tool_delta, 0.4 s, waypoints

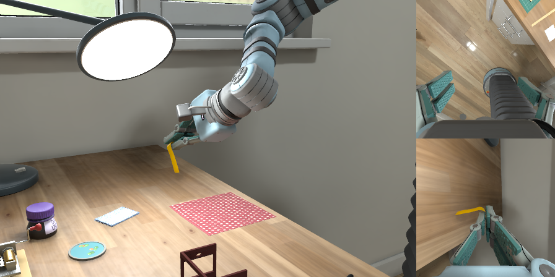R -61 209 816, -60 55 58, -23 -82 53, 1. L 650 51 155, 0 100 0, -96 0 26, 120. Camera 287, 0 24 97, 100 0 0

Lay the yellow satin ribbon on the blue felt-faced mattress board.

R630439458508497516499 L500500500
